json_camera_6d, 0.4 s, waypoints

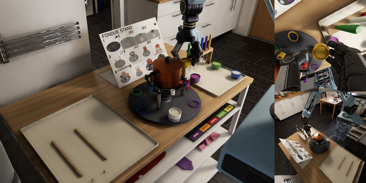R 252 -165 1248, 2 82 57, 97 -15 18, 52, tips 0 -37 176, 30 31 178, 0 39 179, -30 31 178. Camera 727, 0 -82 -57
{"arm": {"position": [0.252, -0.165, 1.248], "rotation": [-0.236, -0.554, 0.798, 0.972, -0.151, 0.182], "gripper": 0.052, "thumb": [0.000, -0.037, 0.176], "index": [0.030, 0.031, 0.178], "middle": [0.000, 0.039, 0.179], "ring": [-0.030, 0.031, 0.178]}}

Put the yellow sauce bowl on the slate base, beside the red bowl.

{"arm": {"position": [0.149, -0.180, 1.230], "rotation": [-0.208, -0.559, 0.803, 0.978, -0.136, 0.159], "gripper": 0.037, "thumb": [0.000, -0.032, 0.175], "index": [0.030, 0.031, 0.178], "middle": [0.000, 0.031, 0.177], "ring": [-0.030, 0.030, 0.178]}}
